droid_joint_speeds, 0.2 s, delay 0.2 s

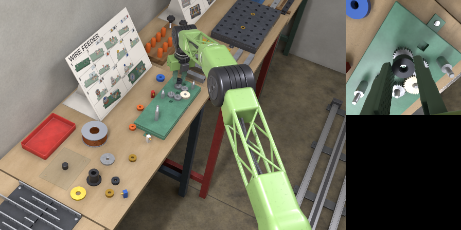R joints 16 71 42 0 67 -7, 1125 -308 60, 0 0 -100, -16 -99 0, 29. Torso joints 717. Base. Camera -18 574 1352, 55 -42 -72, -53 -85 9

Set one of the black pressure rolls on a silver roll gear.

[0.00, 0.02, -0.01, 0.00, -0.01, 0.00, 0.82, 0.000, 0.000, 0.000, 0.00]
